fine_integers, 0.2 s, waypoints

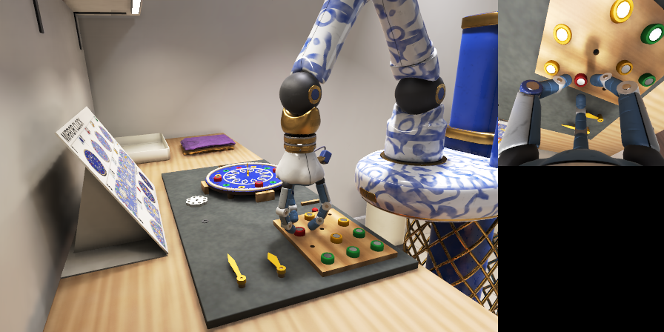R 462 125 873, 1 0 -100, 6 100 0, 33, tips 0 -25 146, 21 13 146, -21 12 147. Base. Camera 741 656 1176, -30 -91 -29, -94 33 -4
46214,12479,87278,984,31341,69,3323,0,-2485,14626,2099,1264,14642,-2131,1209,14656,0,0,0

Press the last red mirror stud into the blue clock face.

46122,12431,86198,983,31339,67,2832,0,-2185,14626,1799,1014,14642,-1831,1059,14656,-9,-23,-1
